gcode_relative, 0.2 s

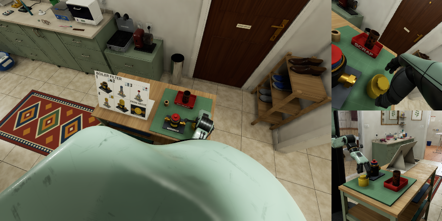R 517 116 960, -1 0 -100, 97 26 -1, 90, tips 19 2 149, 31 111 150, 9 110 150, -13 49 80. Camera 80 43 1800, 37 32 -87, 65 -76 0

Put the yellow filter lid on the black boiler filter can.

G91 G1 X-0.2 Y-0.2 Z-27.7
M100 (middle) 0.0 -2.2 0.0
